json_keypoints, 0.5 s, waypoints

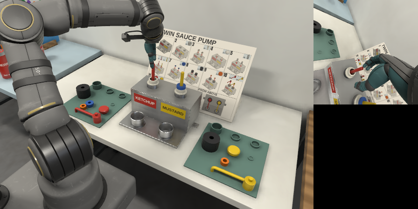R 514 53 239, 2 -10 -99, 88 48 -3, 46, tips 13 10 105, 20 68 105, 6 69 105. Base. Camera -136 -322 616, 70 38 -60, 49 -87 2
{"arm": {"points": [511.1, 64.7, 358.7, 485.3, 36.9, 240.2, 542.8, 68.4, 238.4], "thumb": [12.9, 10.4, 104.6], "index": [20.0, 68.2, 105.1], "middle": [5.9, 69.0, 105.0]}, "base": [0.0, 0.0, 0.000]}

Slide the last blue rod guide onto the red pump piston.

{"arm": {"points": [452.5, 232.1, 277.7, 435.1, 201.0, 158.5, 473.9, 253.7, 157.1], "thumb": [13.1, 10.4, 104.6], "index": [20.0, 67.7, 104.9], "middle": [5.8, 69.2, 105.0]}, "base": [0.0, -0.1, 0.000]}
